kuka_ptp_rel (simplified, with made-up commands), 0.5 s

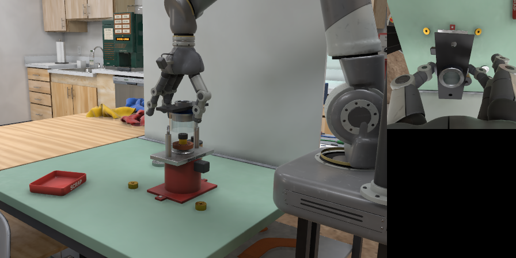R joints -26 6 -21 113 -18 72 -18, 503 49 225, 0 0 -100, 100 4 0, 70, tips 0 -48 176, 30 98 175, 0 46 178, -30 98 175. Torso joints 688. Camera -218 831 415, 64 -74 -22, -75 -66 1

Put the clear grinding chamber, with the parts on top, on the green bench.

PTP_REL {A1 3.02, A2 -8.81, A3 -1.94, A4 -0.89, A5 -7.62, A6 11.42, A7 -7.71}
GRIP(55.6)
